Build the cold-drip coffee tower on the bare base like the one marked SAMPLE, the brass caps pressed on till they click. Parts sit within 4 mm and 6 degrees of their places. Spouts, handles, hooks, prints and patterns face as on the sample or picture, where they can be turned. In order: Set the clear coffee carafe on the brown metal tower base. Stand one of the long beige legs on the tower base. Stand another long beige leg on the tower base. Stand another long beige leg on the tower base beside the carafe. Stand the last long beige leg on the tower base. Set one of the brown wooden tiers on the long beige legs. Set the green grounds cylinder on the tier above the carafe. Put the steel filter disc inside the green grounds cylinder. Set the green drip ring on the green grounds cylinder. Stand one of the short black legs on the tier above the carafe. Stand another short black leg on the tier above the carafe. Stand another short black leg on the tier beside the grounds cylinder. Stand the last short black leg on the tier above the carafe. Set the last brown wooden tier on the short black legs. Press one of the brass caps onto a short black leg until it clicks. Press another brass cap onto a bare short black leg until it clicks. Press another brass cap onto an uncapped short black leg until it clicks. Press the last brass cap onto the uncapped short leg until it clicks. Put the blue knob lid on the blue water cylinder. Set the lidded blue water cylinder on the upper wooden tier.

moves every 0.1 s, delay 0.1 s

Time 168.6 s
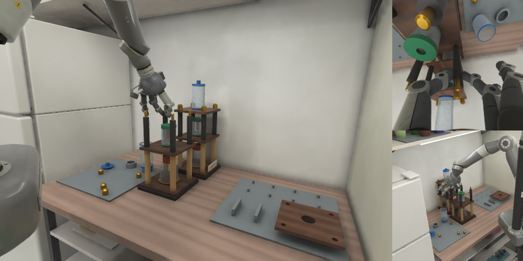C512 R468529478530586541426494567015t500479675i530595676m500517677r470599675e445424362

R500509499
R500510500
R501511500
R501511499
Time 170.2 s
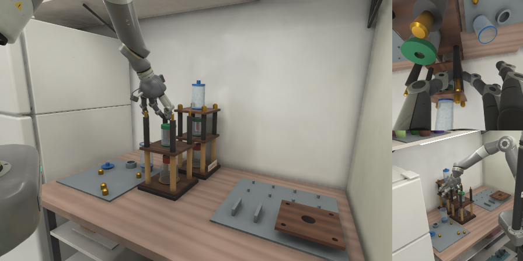C512 R468532478530586541426494567015t500480675i530595676m500518677r470598675e446425363

R500501500t500498500m500501500r500501500
Rt500497500m500502500
R500500500t500497500m500503500
R500491500t500490500i500511494m500511500r500509494
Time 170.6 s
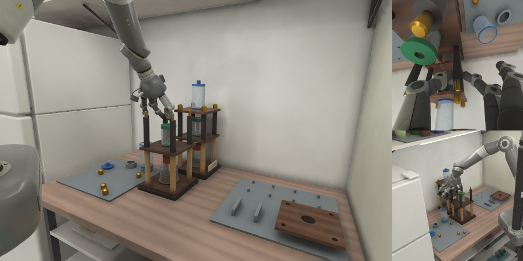C512 R468532478529587540426494567021t500476675i530595676m500520678r470599675e446425363

R500480499t500481501i500517491m500520500r500517489
R502467498499500500500t500475501i500517490m500525500r500519487
R506458496498499501500t500475500i500516490m500524500r500515489
R511455493497498502500t500483500i500513490r500510492
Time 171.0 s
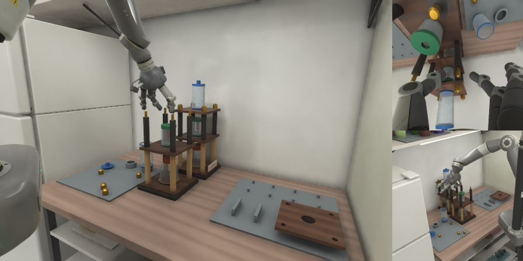C512 R468521477529587540425495566062t500457676i530611667m500542678r470616664e445423360

R517459488497499502500i500510492r500506495
R524469482497499502500
R530481478497498502500i500503497r500502498
R536494473496498502500i500505496
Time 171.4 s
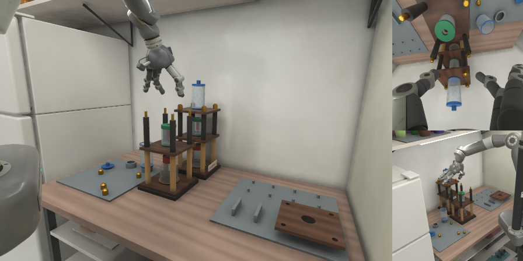C512 R476505471526589537424495565085t500445676i530621661m500553678r470623658e445419352

R541505470495498502500
R542514469496498502500
R541519470496498502500
R540521470495498502500
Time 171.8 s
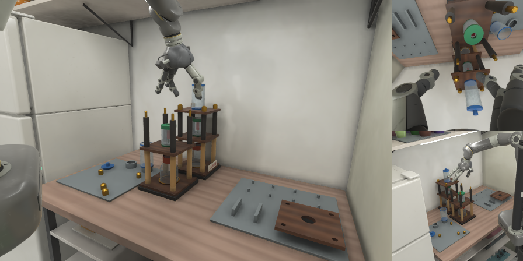C512 R493509457522592532422496562086t500444676i530623659m500553678r470624657e449419344

R539522470495498502500e522507492
R539522470495498502500
R540521470495498502500
R540521471495498503500
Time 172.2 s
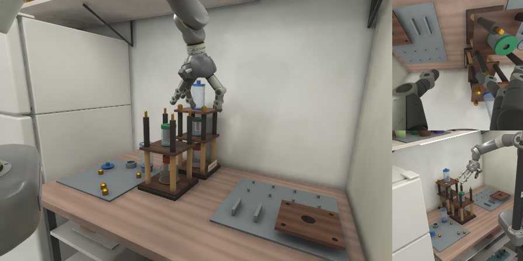C512 R510518443517595526420498559086t500444676i530623658m500553678r470624657e458421340

R539522471495498503500
R540522470495497502500
R539521470495497502500
R539521471495498502500
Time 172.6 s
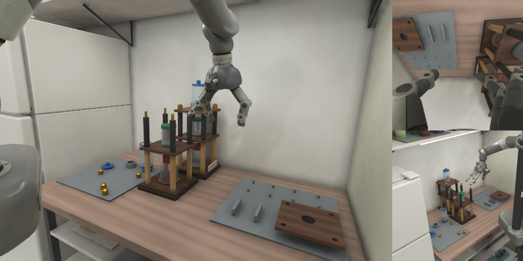C512 R527528429512597520417499556086t500444676i530623658m500553678r470624657e468427337

R539522471495498502500
R539522471495498502500
R539522470496498502500
R538524471496498502500
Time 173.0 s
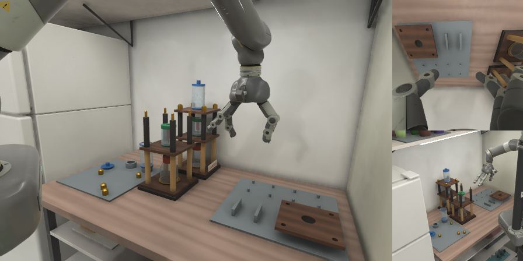C512 R544538416507599513415499553086t500444676i530623658m500553678r470624657e479434336

R538526472495498502500
R535530474495498501500
R532534476496498501500
R528539479497498501500
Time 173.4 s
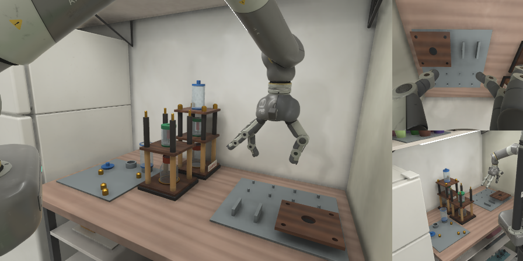C512 R560550403503600507413500550086t500444676i530623658m500553678r470624657e489445335

R525543482497498501500
R518546487496499501500e519533504
R512545492497499501500
R507537495498499500500
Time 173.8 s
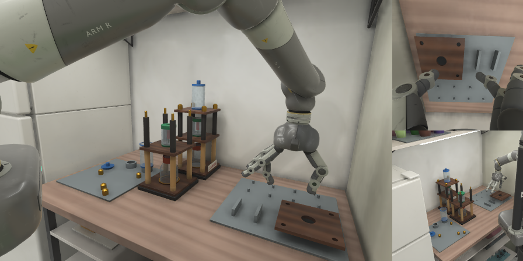C512 R570570395500600502412499548086t500444676i530623658m500553678r470624657e499460336

R503528498
R500517500
R500509500
R500503500
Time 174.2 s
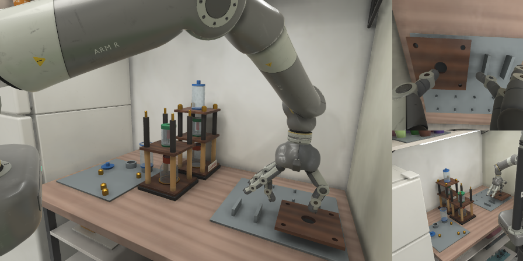C512 R571581394500600500412500547086t500444676i530623658m500553678r470624657e502468338

hold
hold
hold
R500506500500499500500t500504500m500495500
R499513501499499501500t500505500
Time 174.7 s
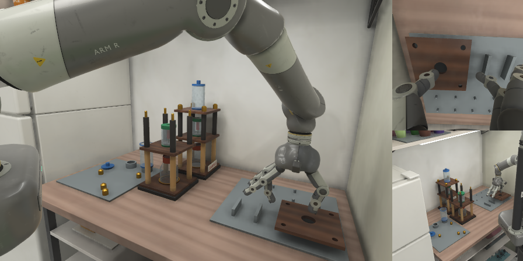C512 R571581394500600500412500547086t500444676i530623658m500553678r470624657e502468338

R499518501t500505500m500495500
R500519501t500505500m500495500
R500516500t500505500m500495500
R500511500t500505500m500495500
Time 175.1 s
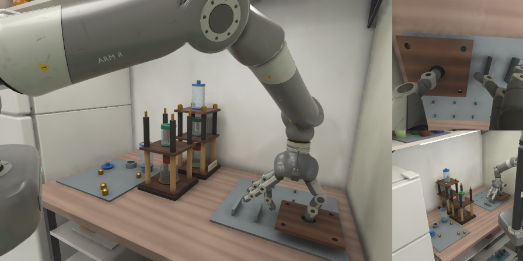C512 R571588395499600500411500546076t500449676i530623658m500548678r470624657e504473339

R500506500t500505500m500495500
Rt500505500m500495500
Rt500505500m500495500
Rt500505500m500495500
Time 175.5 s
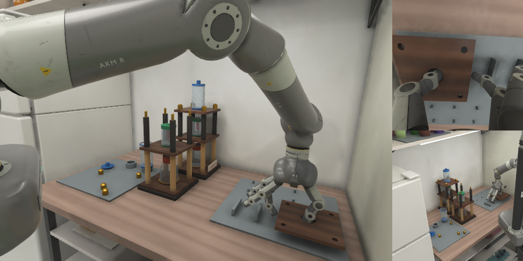C512 R571591395499600500411500546064t500454676i530623658m500542678r470624657e504475340

Rt500505500m500495500
Rt500501500m500499500
Rt500507499i500499500m500488498r500497503
Rt500515497i500496503m500477494r500494505
Rt500520495i500493506m500470491r500493506
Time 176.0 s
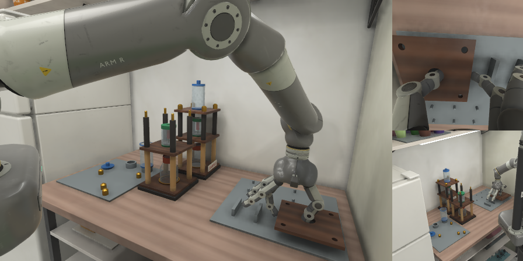C512 R571591395500600500411500546058t500458676i530622659m500539678r470624657e504475340

Ri500493505r500492506
R500498500t500521495i500495504m500470491r500492506
R500489500i500495503r500492506
R500478500i500494504r500492505
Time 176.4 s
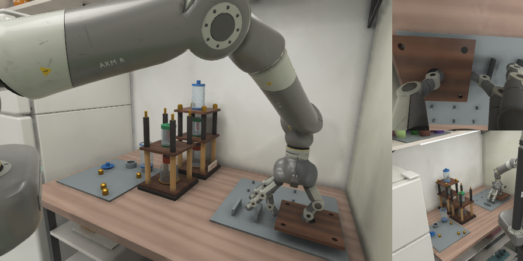C512 R571591395499600500411500546055t500459676i530612667m500537678r470615665e504475340

R500465500r500492505
R500455500i500494503r500492505
R500449500i500496502r500492505
R500447500i500496502r500492504
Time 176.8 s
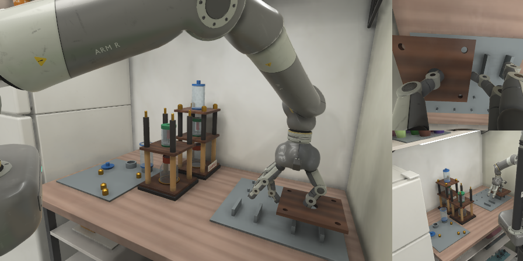C512 R571577395500600500411500546055t500459676i530606671m500537678r470605671e501466338

R499446500i500495503
R498446501r500496502
R495446501r500497501e487479496
R491447501
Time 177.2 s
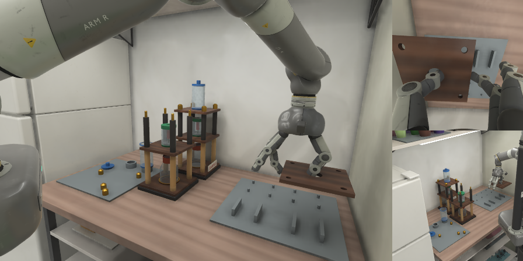C512 R571554395500600500411500546055t500459676i530600675m500537678r470597675e496455337

R484449501
R477452503
R468458504
R461466503
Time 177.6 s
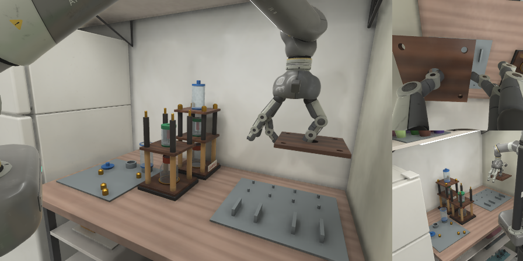C512 R564531396500600500411500546055t500459676i530599675m500537678r470595676e488444336

R455475504
R450482506
R448488506
R447491507
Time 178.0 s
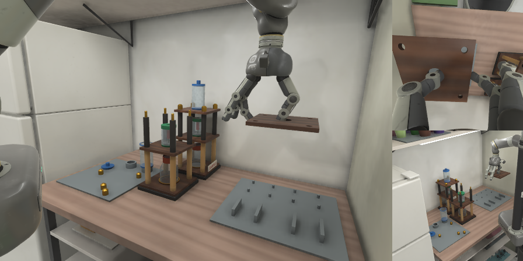C512 R544520398500600500411500546055t500459676i530599675m500537678r470595676e474430332

R448493508
R448494510500501501500
R448495512
R448496514
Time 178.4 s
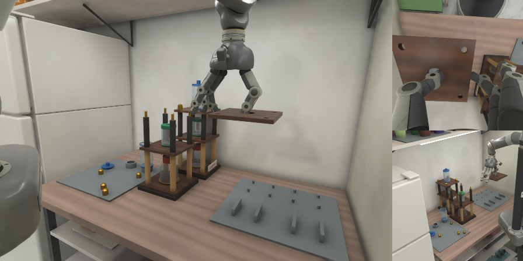C512 R521517403500600500412500547055t500459676i530599675m500537678r470595676e459420331

R449497516
R451498520
R454499525
R456499531
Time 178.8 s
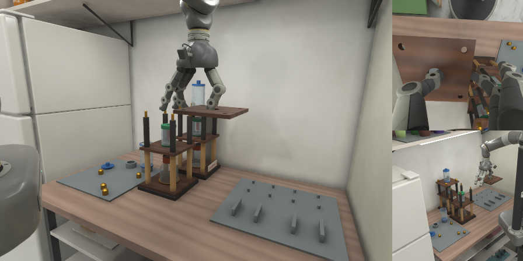C512 R499515411500600500412500547055t500459676i530599675m500537678r470595676e448416332

R461498536e504504514
R465498540e511507518
R470499543
R473499546
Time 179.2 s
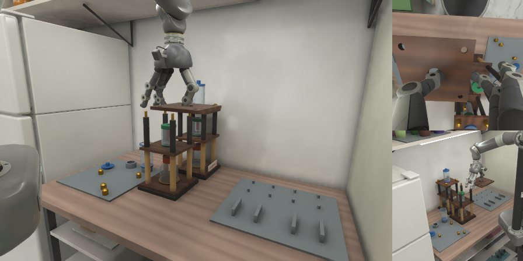C512 R481515427499600500412500547055t500459676i530599675m500537678r470595676e449417338

R475498548
R477498548
R478498546
R480500543
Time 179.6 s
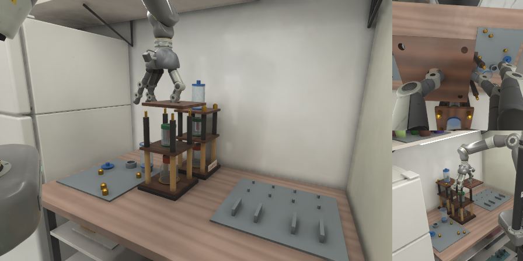C512 R471515448499600499412500547055t500459676i530599675m500537678r470595676e454424353

R484504534
R489509522
R495508510
R499506503
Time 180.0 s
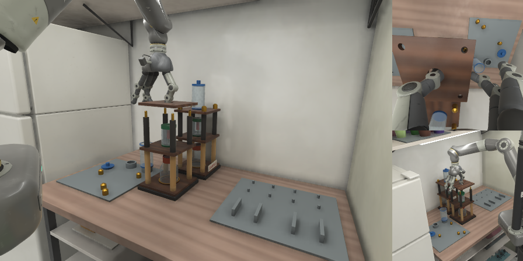C512 R464517463499600499412500547055t500459676i530599675m500537678r470595676e456432367

hold
hold
hold
hold
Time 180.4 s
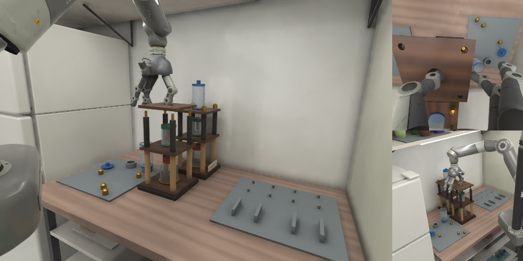C512 R464519464499600500412499547055t500459676i530599675m500537678r470595676e456432367

hold
R500501500500500499500
R500503500
R500504500
R501504500499500499500
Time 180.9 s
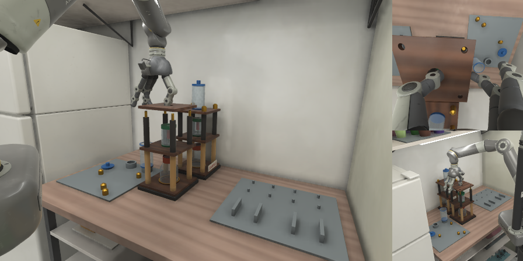C512 R464519464500600500412500547055t500459676i530599675m500537678r470595676e456432367

R500504500
R500504500
R500505499
R501505499
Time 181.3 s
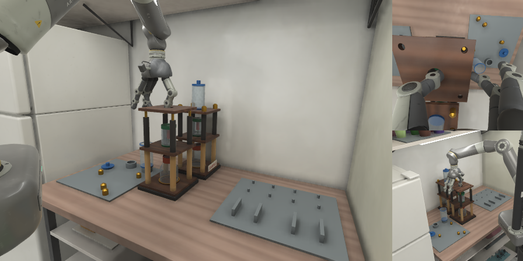C512 R464521465500600499412501547055t500459676i530599675m500537678r470595676e456433368

R500504499
R500504500
R500504500
R500505500
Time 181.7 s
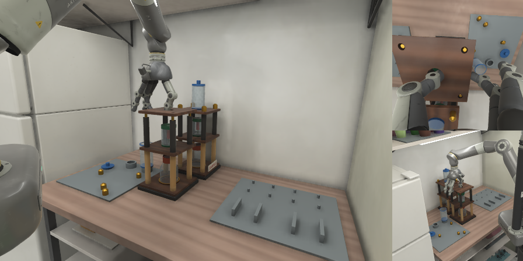C512 R464524464500600499412501547055t500459676i530599675m500537678r470595676e457433369

R500504499
R500504499
R500504500
R500505500
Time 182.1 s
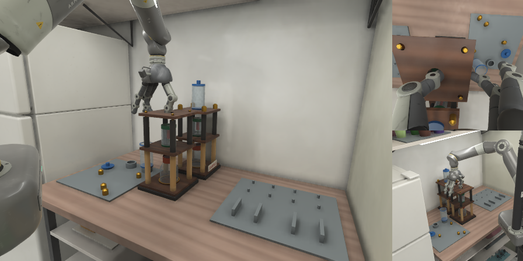C512 R464526464500600499412501547055t500459676i530599675m500537678r470595676e457434369

R500505500
R500504499
R500506499
R500500500
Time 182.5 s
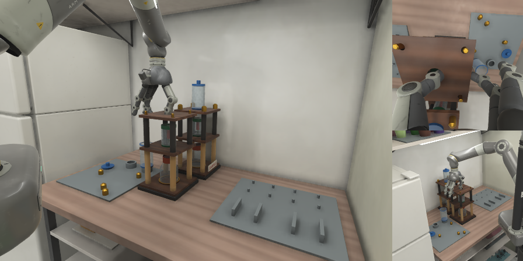C512 R464528464500600500412501547055t500459676i530599675m500537677r470595676e457434369

R500499500
hold
hold
hold
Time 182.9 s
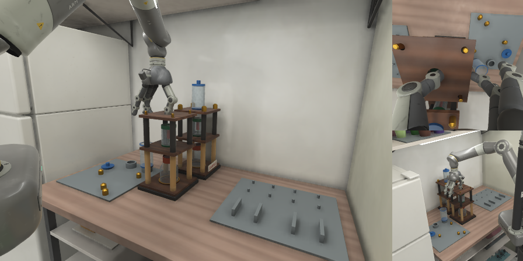C512 R464527464500600499412501547055t500459676i530599675m500537677r470595676e457434369

hold
R500499499t500518496m500474493
Rt500507499m500489498
Rt500499500m500501500
Rt500498500m500502500
Rt500497500m500502500
R500499500t500496500m500503500
R500492500t500495500i500511494m500505500r500512494
R499483500t500497500i500518488r500517491
R495476501i500517488r500517490
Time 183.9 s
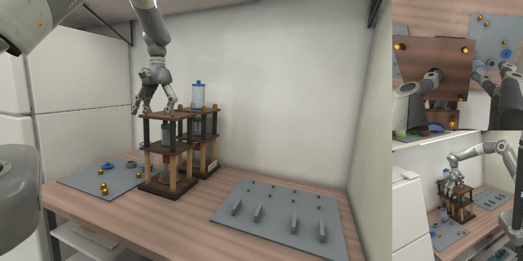C512 R464526464500600499412501547065t500454676i530602674m500542678r470597675e457434369

R490474502i500508494r500516489
R481481503500500501500i500507494r500513490
R472490505i500507495r500510492
R462500508
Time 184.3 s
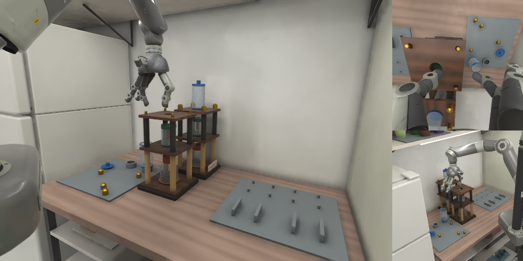C512 R459516465500600500412500547068t500453676i530614666m500545678r470619662e453431368

R455507509
R453513509501500501500i500505496
R453516509i500505496r500501499
R453517509501500501500i500505496
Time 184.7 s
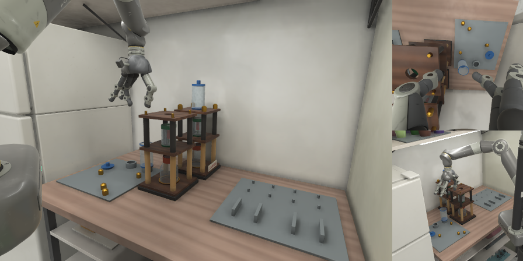C512 R440519470499600500412500547069t500453676i530618663m500545678r470624658e448432373

R453519509i500505495
R455522509501499502500
R458525508i500504496
R461528507i500503497
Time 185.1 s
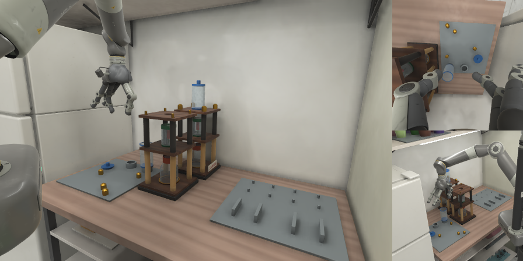C512 R420527474498600501412498547069t500453676i530620661m500545678r470624657e442435380

R464532507501500501500i500503497
R469536507502500502500e496517518
R474539505i500503497e498519518
R479542504i500503497
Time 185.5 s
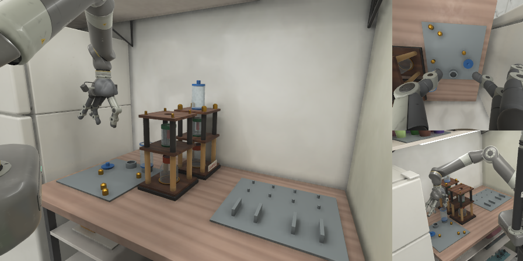C512 R404542478497600501412496547069t500453676i530619662m500545678r470625657e438442389

R482545503501499501500i500506494
R488548502
R494549501501500501500
R498547501
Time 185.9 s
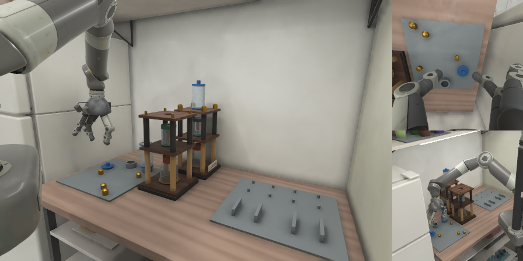C512 R395562480496600502411495546069t500453676i530618663m500545678r470625657e436452397

R500543500501500501500
R500533500
R501523500501500501500
R501513500
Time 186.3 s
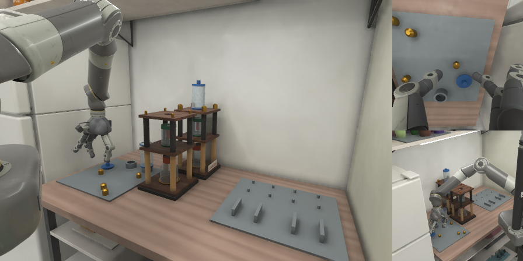C512 R395580480495600502412494546069t500453676i530619662m500545678r470625657e436461402

R501507499
hold
hold
hold
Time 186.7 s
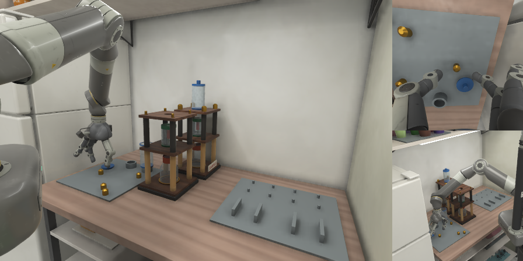C512 R395584480494600503412493546069t500453676i530619662m500545678r470625657e437463403

R500500500
Rt500504500m500496500
R500502500t500505500m500495500
R500504500t500505500
R500505500t500505500m500495500
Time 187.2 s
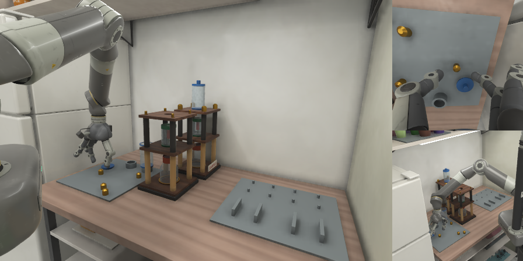C512 R395585480494600503412493546062t500456676i530619662m500541678r470625657e437463403

R500506501t500505500m500496500
R501507501501499500500t500505500m500496500
R501508500t500505500m500496500
R500509499t500505500m500496500
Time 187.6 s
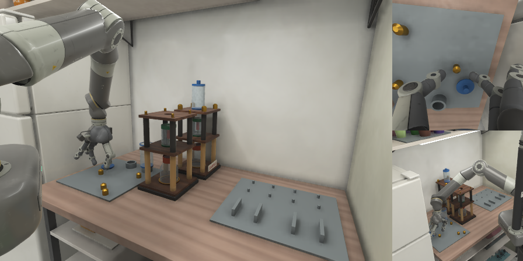C512 R395588480494600504411493545053t500461676i530619662m500537678r470625657e437465404

R500510500t500505500m500496500
R500509500t500505500m500496500
R500507500t500505500m500496500
R500506500t500505500m500496500
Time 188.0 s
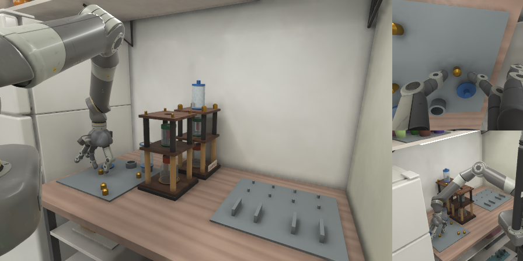C512 R395592480494600504411493545042t500467676i530619662m500532678r470625657e437467405

R500505500t500505500m500496500
R500504499t500505500m500496500
R500503499t500505500m500496500
Rt500505500m500496500
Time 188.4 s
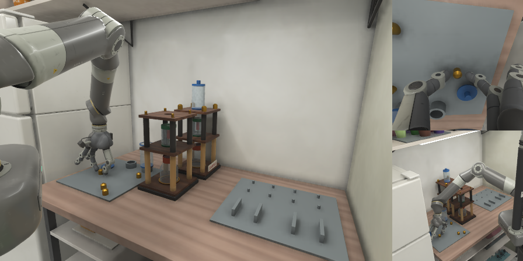C512 R395594480494600504411493546032t500472676i530619662m500527678r470625657e436468406

Rt500505500m500496500
Rt500505500m500496500
R500500500t500505500m500496500
Rt500505500m500496500
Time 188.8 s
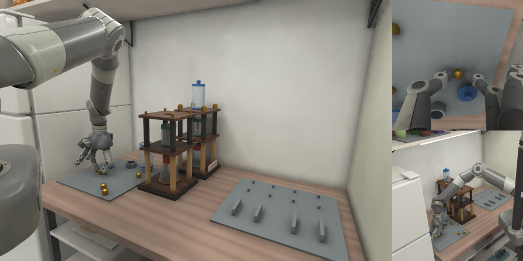C512 R395594480494600504411493545022t500478676i530619662m500523678r470625657e436468406

Rt500501500m500496500
Rt500509496i500504496m500486495r500497503
Rt500520491i500501499m500470486r500494505
Rt500528485i500497502m500459477r500493506
Rt500527486i500495504m500461478r500492506
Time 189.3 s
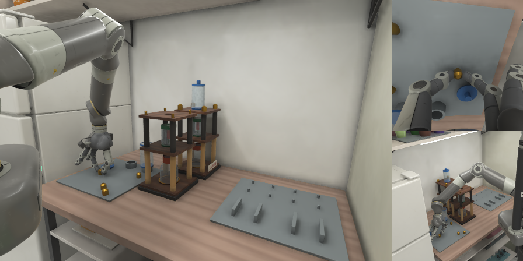C512 R395595480494600504411493545016t500481675i530618663m500520677r470622659e436469406

R500498500t500527487i500495504m500460478r500492506
R500490499i500497502r500492506
R501480498500501500500r500492505
R506470493500502500500i500498501r500492505e509480488
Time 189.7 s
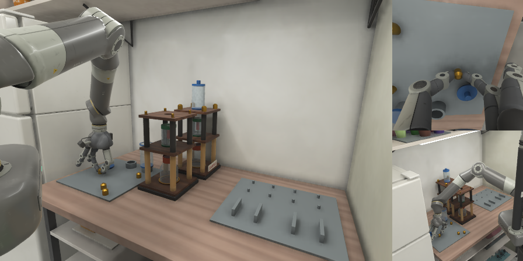C512 R395593480494600504411493545015t500482675i530610669m500520677r470612666e437467406

R511462488500503500500i500497502r500492505
R517459482500504500500i500496502r500492505
R520459476499504500500i500496502r500492504
R522462472499504500500
